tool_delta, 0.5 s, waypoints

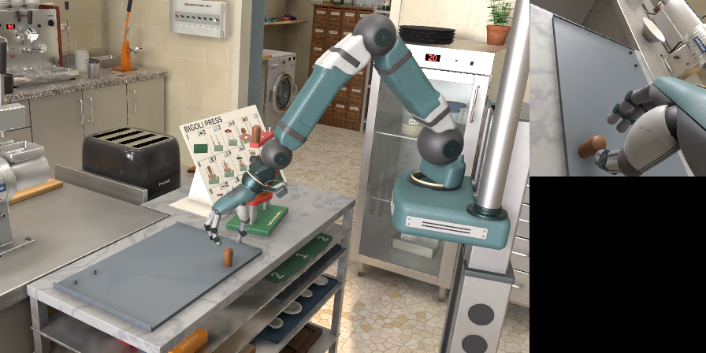R -56 588 1215, 0 100 0, -97 0 -25, 35, tips 15 22 124, 24 71 125, 6 72 125. Base. Camera 670, 2 33 94, 100 -6 0

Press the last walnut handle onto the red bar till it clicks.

R500500520499500503501t500500500i500501500m500501500 B500500500
